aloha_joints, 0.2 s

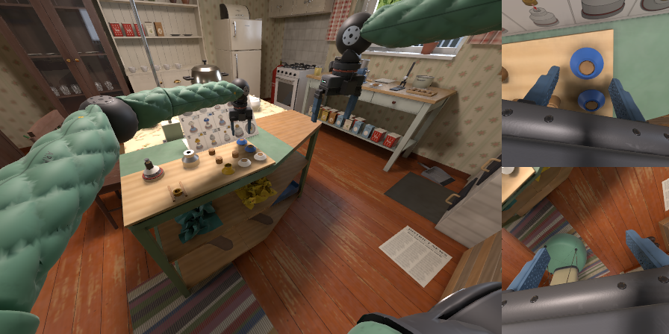R joints -15 126 23 119 123 -78 38, 602 -400 1053, 0 0 -100, 0 -100 0, 110. L joints 96 3 -97 58 -81 87 -125, 932 -154 866, -1 0 -100, 0 -100 0, 72. Torso joints 488. Camera 141 -24 1262, 77 -18 -62, -23 -97 0
[1.683, 0.054, -1.699, 1.019, -1.411, 1.527, -2.187, 0.65, -0.255, 2.199, 0.405, 2.078, 2.146, -1.359, 0.656, 1.00, 0.488]

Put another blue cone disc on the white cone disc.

[1.673, 0.053, -1.705, 1.021, -1.421, 1.510, -2.184, 0.65, -0.254, 2.199, 0.405, 2.079, 2.146, -1.359, 0.656, 1.00, 0.488]
